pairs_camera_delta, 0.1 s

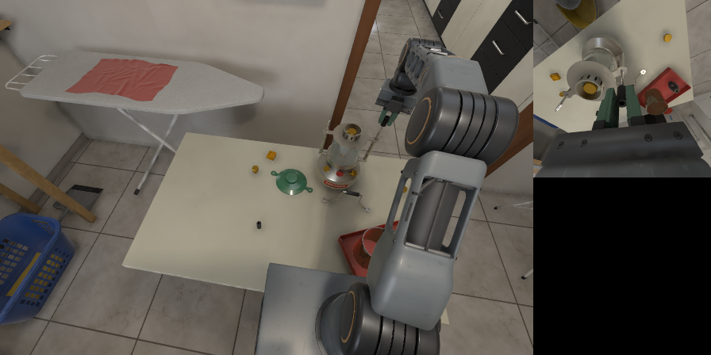R 356 -177 730, 0 57 82, 88 38 -27, 15. Base. Camera 812, 0 -56 -83

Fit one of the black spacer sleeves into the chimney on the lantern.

position x=+0 y=+1 z=+2 grip=-14 | base forward=+0 left=+0 turn_left=+0.0
